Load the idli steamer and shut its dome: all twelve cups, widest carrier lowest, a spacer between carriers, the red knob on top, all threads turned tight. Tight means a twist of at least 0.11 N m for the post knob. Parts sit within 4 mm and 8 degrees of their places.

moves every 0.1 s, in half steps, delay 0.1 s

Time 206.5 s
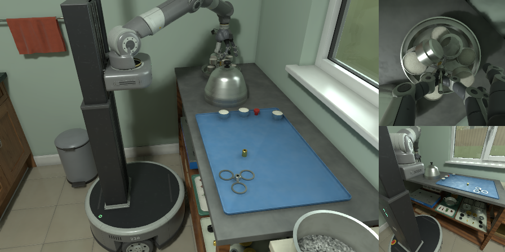C533 R553649693501600501575499566000t500483675i530617663m500502673r470617663e502552613

R501500502500500500500t500514495i500501499m500492497r500499500
Rt500522490i500494505m500482490r500492506
Rt500519491i500492506r500492506
Rt500518491i500492506m500480489r500492506
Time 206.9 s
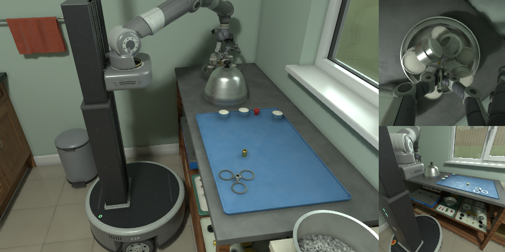C533 R553649693501600501575499566000t500487674i530618663m500502673r470616664e502552613

R497502503i500492506r500492505
R500498500i500492505r500492505
Ri500492505m500481489r500492505
Rt500517491m500481489r500492505
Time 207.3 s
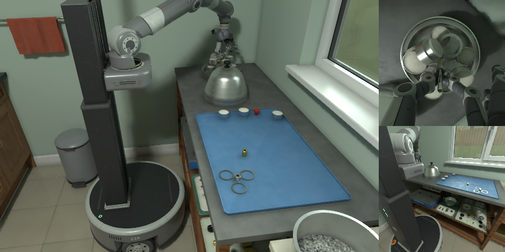C533 R554649693501600501575499566000t500487675i530608670m500502673r470607670e502552613

Rt500516491i500494503m500482489r500492505
Rr500493504
R500498500t500514492i500495502m500483489
Ri500495502m500483489r500498501
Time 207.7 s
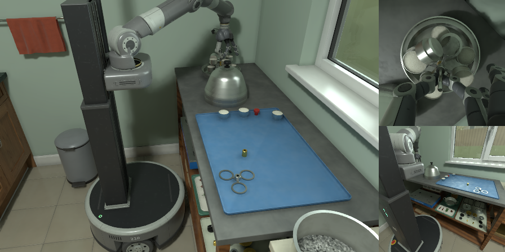C533 R554649693501600501575499566000t500487674i530601674m500503673r470598675e502552613

Rt500513492i500495502m500484490
Rt500512492i500496502m500485490r500499500
Rt500511492m500485490
R499502498t500507494i500502499m500491493r500503498
Rt500493499i500515492m500509501r500515491
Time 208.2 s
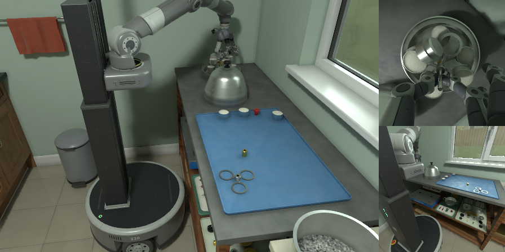C533 R553649693501600501575499566000t500486672i530597675m500504671r470598675e502552613

Rt500479502i500521488m500527506r500521487
Rt500476504i500517489m500532508r500520487
Rt500482503i500515488m500523505r500514490
Rt500492502i500511491r500509493
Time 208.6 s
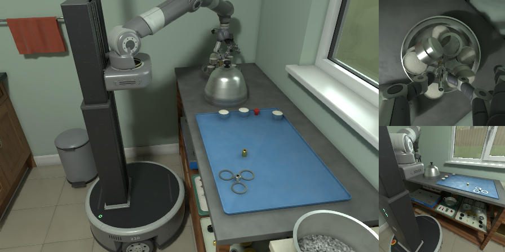C533 R553648693501600501575499566037t500466675i530619661m500526677r470621660e502552613

R497508503t500498501
R490520508499500503500t500501501m500509502
R486520509t500502501m500508503r500501499
R489516506t500502502
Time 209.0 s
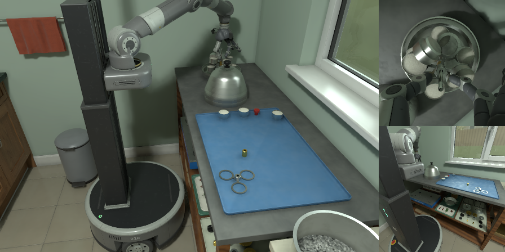C533 R553649694501600501575498566034t500469675i530625657m500526676r470624657e501552613

R489514506m500509504
Rt500500501m500509504
Rt500499501m500510505
hold
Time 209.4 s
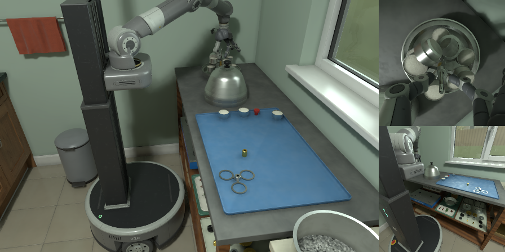C533 R552649694501600501575498566030t500472676i530625657m500525677r470625657e501552613

Rt500497501m500512504
R498514501t500496501
hold
Rt500495501m500514504
Rt500494501
Rm500515503
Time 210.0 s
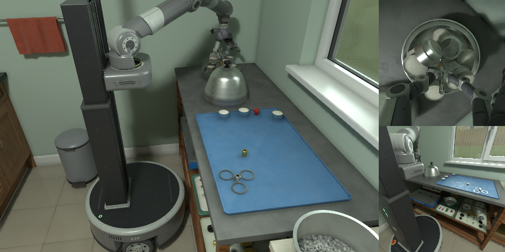C533 R552649694501600501575499566029t500472676i530625657m500525678r470625657e501552613

Rt500493501m500516503
Rt500493501m500517503
Rt500492500m500518503
Rm500519503
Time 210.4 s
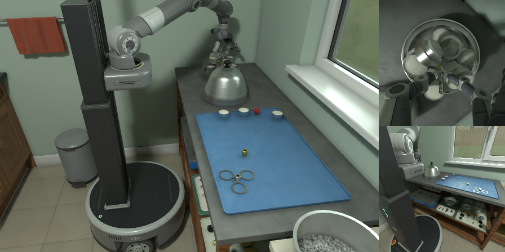C533 R552649694501600501575499566030t500471676i530625657m500525678r470625657e501552613

Rt500492501m500520503
Rt500491502m500521504
hold
Rt500491502m500522504
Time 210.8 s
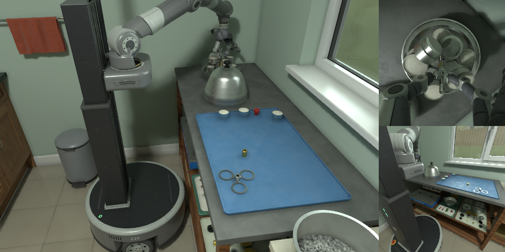C533 R552649694501600501575499566032t500470675i530625657m500525677r470625657e501552613

Rm500523504
Rt500491502m500524504
Rm500525504
hold
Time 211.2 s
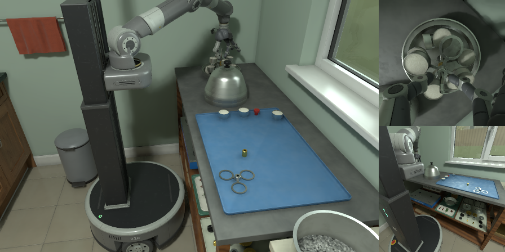C533 R552649694501600501575499566032t500470675i530625657m500525677r470625657e501552613

Rt500491502m500526504
Rm500527504
Rm500528504
R495512504t500488502m500530503
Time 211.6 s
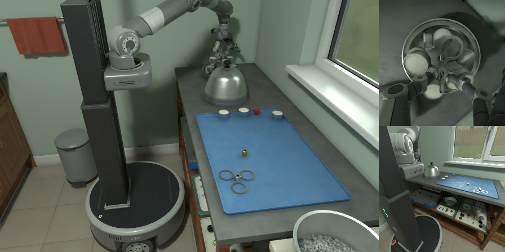C533 R552649694501600501575499566034t500469676i530625657m500527677r470625657e501552613

R491508505m500530503
R490488508500500500500t500488502m500530503
R494458507t500489501m500528503
R502428495t500495500m500514501
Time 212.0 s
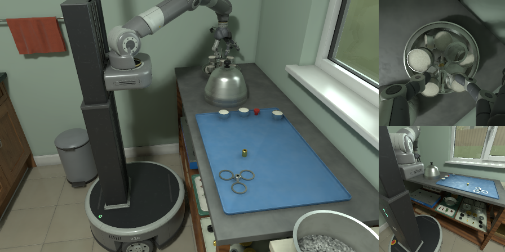C533 R551642695501600501575499566074t500458677i530625657m500555681r470625657e500549613

R509408478t500505499m500485499
R518416452t500508499m500477498
R531442429t500508499m500480498
R537462411m500489498
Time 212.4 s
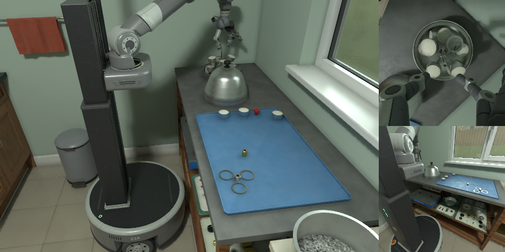C533 R555627686501600501575498566048t500464676i530625657m500536679r470625657e499538605

R535474401e512458429
R530484399e511462427
R528490398501500502500
R526494398
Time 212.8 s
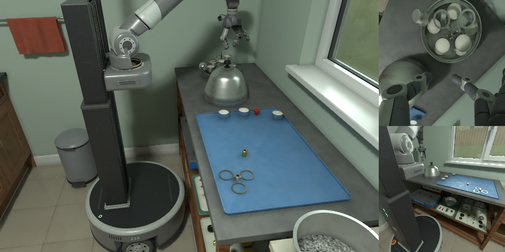C533 R563623661501600502575498566042t500466676i530625657m500531678r470625657e501528589

R523498397501500502500
R518502395501500504500
R516506394
R513508393501500504500
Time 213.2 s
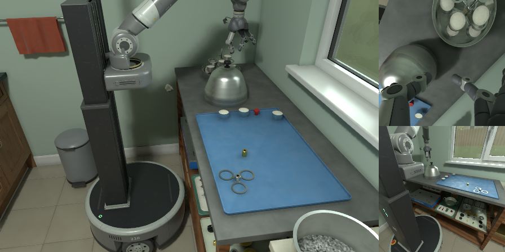C533 R567624640499600503575498566042t500466676i530625657m500531678r470625657e500521574

R509508394
R505510395501500504500e491482435
R503512394501500504500e491486435
R500516393501500504500
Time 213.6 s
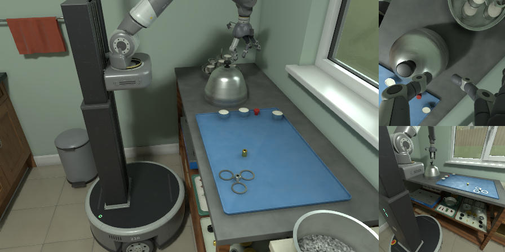C533 R568626617497600505575499566042t500466676i530625657m500531678r470625657e497517560

R497516394501500504500
R495516397503500503500
R493518396503500503500
R492518394501500504500
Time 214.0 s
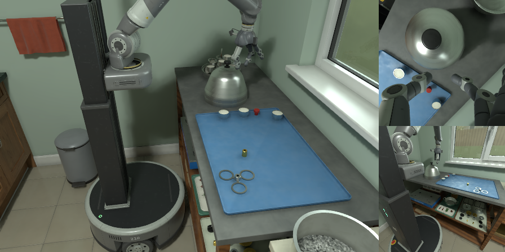C533 R568630594495600507575499566042t500466676i530625657m500531678r470625657e494514548

R488520395501500504500
R487520398501500504500
R487520396501500504500e488502447
R487522396501500504500
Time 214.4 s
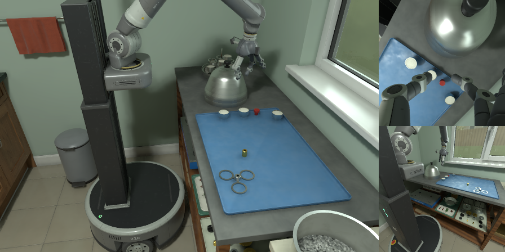C533 R565634571493599509575500567042t500466676i530625657m500531678r470625657e490514537

R487524396503500503500
R485524399
R485524399501500504500
R487524396501500504500
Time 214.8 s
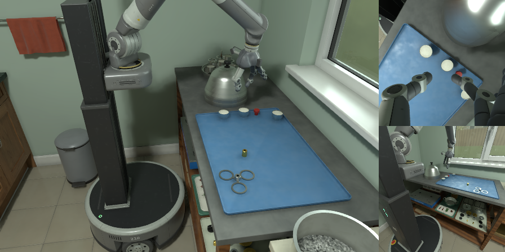C533 R562640545490599511575500567042t500466676i530625657m500531678r470625657e488515526

R487526396
R485526397501500502500
R485526399501500504500
R488526400e494528449
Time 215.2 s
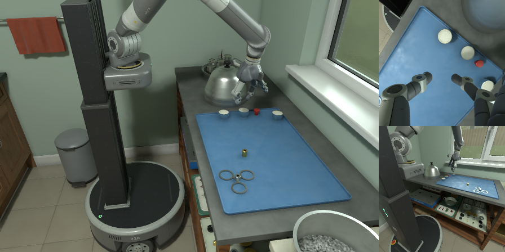C533 R559645525489599512574500567042t500466676i530625657m500531678r470625657e486519516

R487528398501500502500e492530450
R487530398
R488530400
R490532401
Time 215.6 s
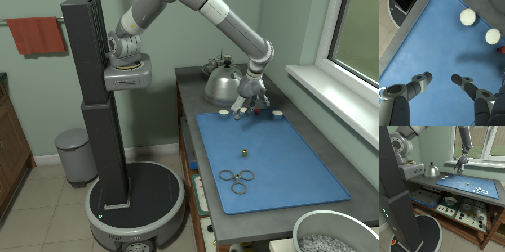C533 R557651503488598513574500567042t500466676i530625657m500531678r470625657e485526506

R490534401
R493536407
R494538417
R498536439
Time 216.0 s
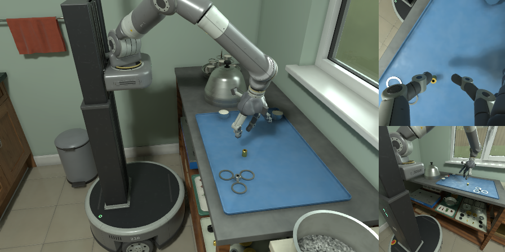C533 R555660481488598513574500567042t500466676i530625657m500531678r470625657e486535497

R499530464
R500518483
hold
R500500500
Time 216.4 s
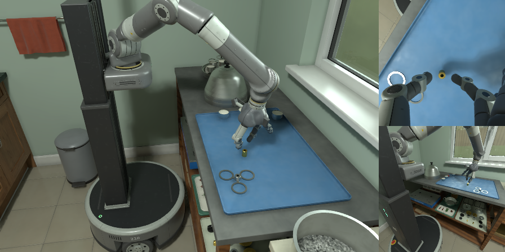C533 R555664477488598513574500567042t500466676i530625657m500531678r470625657e487539495

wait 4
R501500502
hold
hold
R499498503t500499500m500501500
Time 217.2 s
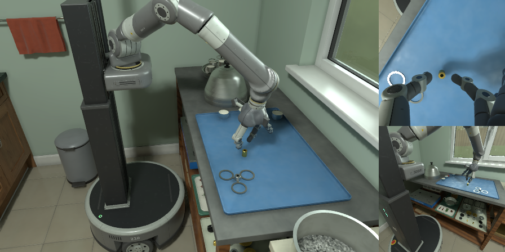C533 R555664478488598513574500567042t500466676i530625657m500531678r470625657e487539495

R500490511500502500500t500491500m500509500
R503480525500504500500t500484500m500516500
R506470551500508500500
R507464574500514500500e493460528
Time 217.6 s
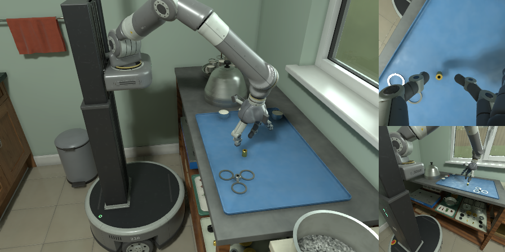C533 R556659486489598513578500563069t500453676i530625657m500545678r470625657e486535498

R504460590500518500500e491454533
R502458597500518500500
R499458599501520502500
R497458599501522502500
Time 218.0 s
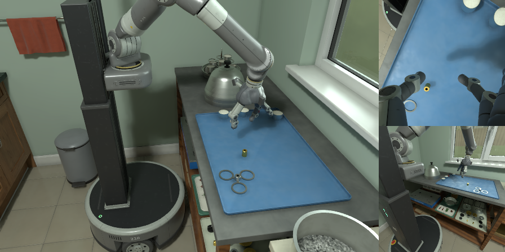C533 R556650507491599514586501550073t500451676i530625657m500547678r470625657e484524507

R495458600502524499500
R495458600502524499500
R492460599501526502500
R493462601501526502500
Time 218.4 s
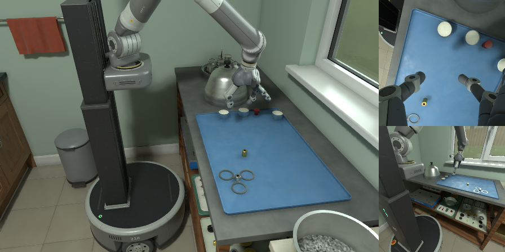C533 R555641529494599516595501533073t500451676i530625657m500547678r470625657e481514519

R493462601502526499500
R492462599502526499500e478468545
R491464600502528499500e478470545
R491466602500528500500
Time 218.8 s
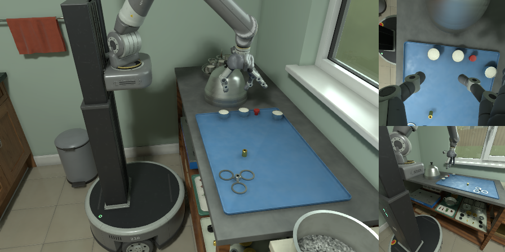C533 R553633551498599517599500512073t500451676i530625657m500547678r470625657e476506530

R492466603500528500500
R492468603502530499500
R494470603503530501500
R494472603503530501500
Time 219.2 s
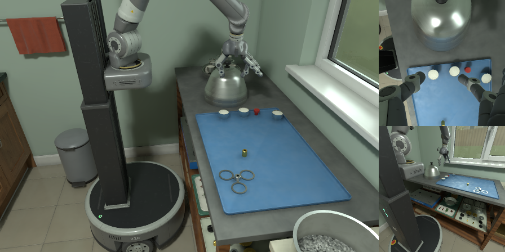C533 R551627571501599517600500492073t500451676i530625657m500547678r470625657e472501542

R495474605500530500500
R495476605500530500500
R497478606502530499500
R499480605502530499500
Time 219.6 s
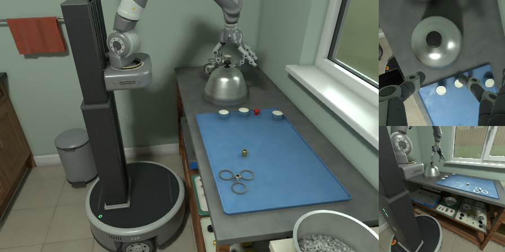C533 R550621598505599516594500466073t500451676i530625657m500547678r470625657e470498553

R500482607502528499500
R500486607500528500500e512506536
R502490606500530500500e517510539
R504492607502530499500e519512544
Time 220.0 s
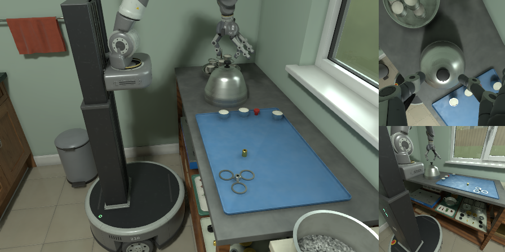C533 R550618621509599514584501446073t500451676i530625657m500547678r470625657e472500562

R505494609502528499500e523514549
R507496609499528498500e525518555
R508500606499526498500
R510504607502526499500
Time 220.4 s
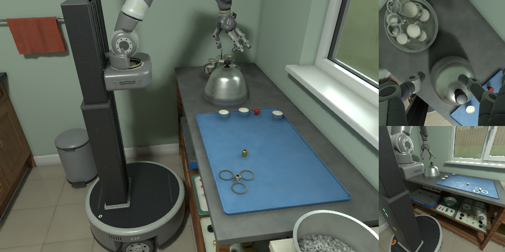C533 R551617642512599512573500431073t500451676i530625657m500547678r470625657e478504574

R512506606502526499500
R514510606501524497500
R516516605501522497500
R518520604502522499500
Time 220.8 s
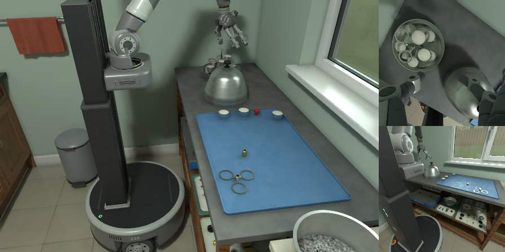C533 R554619666514599510558500419073t500451676i530625657m500547678r470625657e484513590

R519526602502520499500
R520532597499518498500
R519538585501516497500
R517540568501514497500
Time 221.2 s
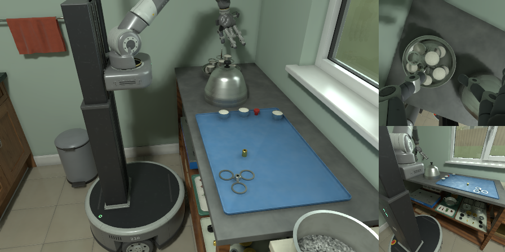C533 R558626687515599507546500411073t500451676i530625657m500547678r470625657e489528608

R514536542502510499500
R508528521502506499500
R502516506
hold
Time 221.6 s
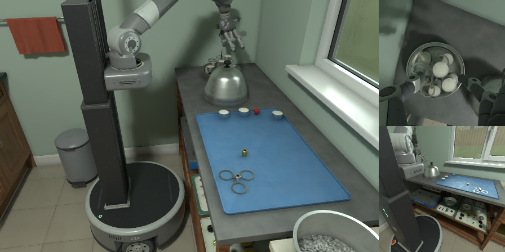C533 R560633693516599507541500409073t500451676i530625657m500547678r470625657e491536614

hold
hold
R503532501t500504500m500496500e512514498
R504562500t500505500m500495500
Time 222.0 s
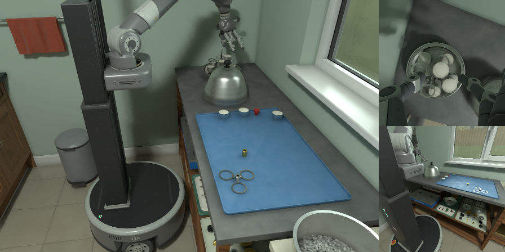C533 R560635693516598507541500409072t500451676i530625657m500547678r470625657e492537614

R506568498t500505500m500495500
R502550499t500505500m500495500
R499532498t500505500m500495500
R499522498t500505500m500495500
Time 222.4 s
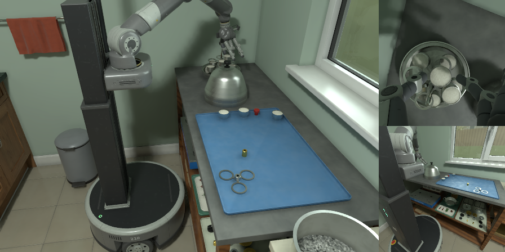C533 R561647693516599507541500409060t500457676i530625657m500540678r470625657e494542615

R502512499t500505500m500495500
Rt500505500m500495500
R500498500t500505500m500495500
Rt500506500m500495500
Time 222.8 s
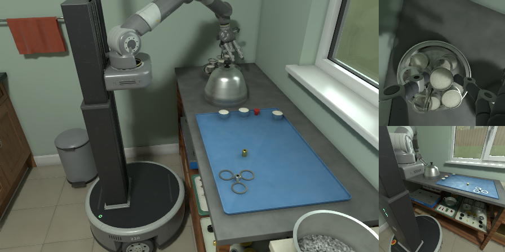C533 R561649693516598507541500409049t500463676i530625657m500535678r470625657e495543615

Rt500501500m500499500
Rt500504499i500498502m500493499r500498502
Rt500507498i500493506m500487497r500494505
Rt500510497i500493506m500484495r500493506
Ri500492506m500485496r500493506
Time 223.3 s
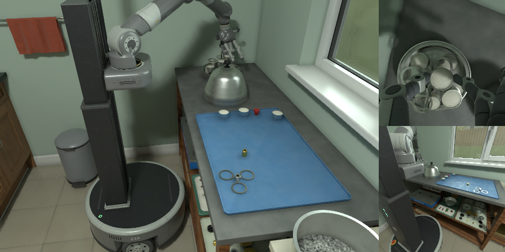C533 R561649693516598507541500409046t500464676i530619661m500533678r470620661e494543615

R500496500t500511497i500492506m500484496r500492506
R500490500i500492506r500492506
R500484500i500492505r500492506
R500476500t500511498i500492505r500492505
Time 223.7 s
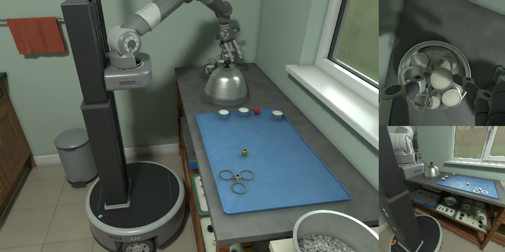C533 R561647693516598507541500409046t500464676i530610668m500533678r470612668e494542615

R501462497i500492505
R503448492i500492505r500497502
R514432475i500492504r500496502
R524422457
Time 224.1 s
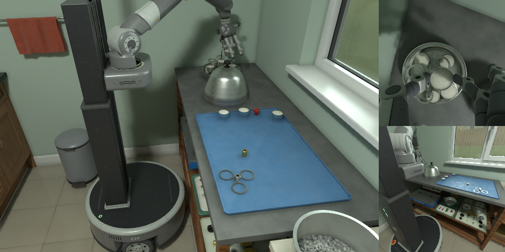C533 R562636691516598507541500409046t500464676i530600674m500533678r470605672e493537612

R531426435
R530436420i500497501r500497502
R528446410i500497501r500496502
R524454405e499454434
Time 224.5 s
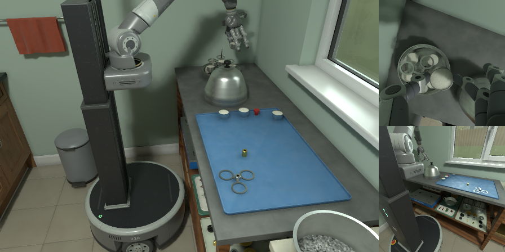C533 R569621675516598508541500409046t500464676i530595676m500533678r470600674e492526601

R518464401r500499500
R512470397r500499500
R504476396
R497482394r500497501
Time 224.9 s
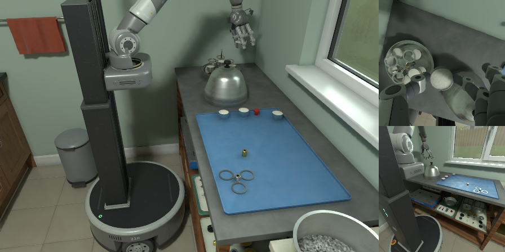C533 R572614649516598508541500409046t500464676i530595676m500533678r470597675e489515586

R491488392
R488492394
R479498394
R476502396498498501500
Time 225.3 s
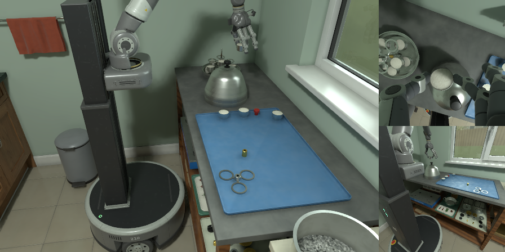C533 R569613629516598508541500409046t500464676i530595676m500533678r470595676e482506574

R472506397498496501500
R468510397500494500500
R464514398501492502500
R461516402499492503500
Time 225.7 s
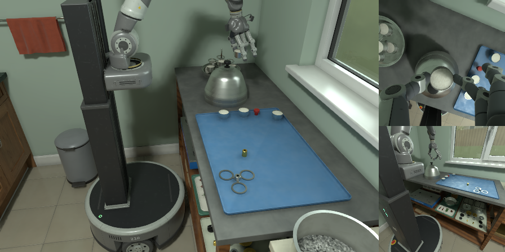C533 R561616603516598509546501411046t500464676i530595676m500533678r470595676e472500564

R460520404498492501500
R456524405498490501500e465484464
R454526406498490501500
R454530406500490500500
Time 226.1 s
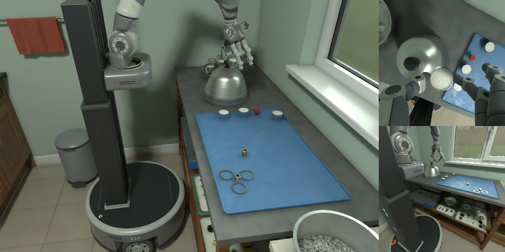C533 R553621585515598509551500414046t500464676i530595676m500533678r470595676e464496557

R452534411501490502500
R450536412499490503500
R450540412498490501500
R450544414498490501500
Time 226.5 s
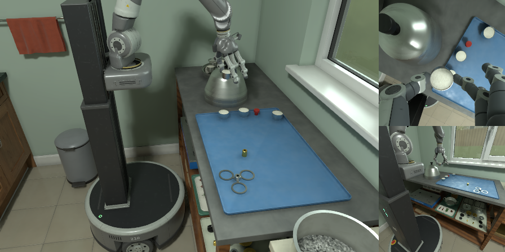C533 R542629565514598511558500419046t500464676i530595676m500533678r470595676e459494551

R452546418498490501500
R453550420500492500500
R451554422500492500500
R452560424498492501500
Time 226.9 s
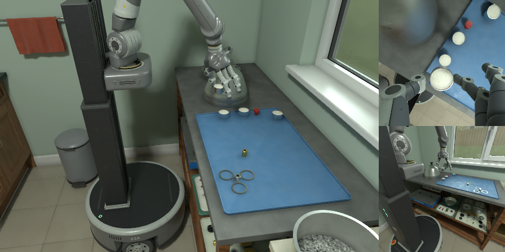C533 R532640547514598512564500423046t500464676i530595676m500533678r470595676e460495544

R458566428498494501500
R461572436500496500500
R468572450
R478566465498498501500
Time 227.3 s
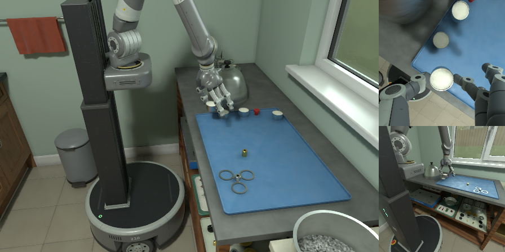C533 R523656533513598513567500425046t500464676i530595676m500533678r470595676e467501532

R489552483
R495538493
R499534496
R500536500
